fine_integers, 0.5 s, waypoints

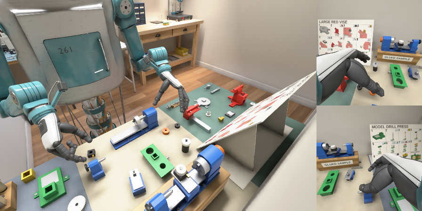R 437 -119 143, 32 56 -76, 87 -49 0, 34, tips 15 13 124, 15 80 125, 6 44 74. L 438 201 148, 31 -56 -77, -87 -49 0, 96, tips 15 11 123, 24 -103 125, 6 -105 125. Base. Camera 790 -99 503, -65 46 -61, 60 80 -3
43736,-11927,14295,-22971,-13501,-8438,3356,1503,1329,12421,1462,8003,12491,624,4369,7393,43804,20058,14810,23025,-13456,8349,9600,1523,1086,12343,2400,-10298,12495,597,-10478,12530,0,0,0

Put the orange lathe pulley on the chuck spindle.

40347,-4738,13406,-21112,-15567,-7758,3725,1505,1071,12420,1464,8239,12490,625,4361,7361,43729,19820,13985,22129,-16962,6744,5348,1540,-1317,12448,2394,-7795,12525,591,-8076,12529,0,5,0
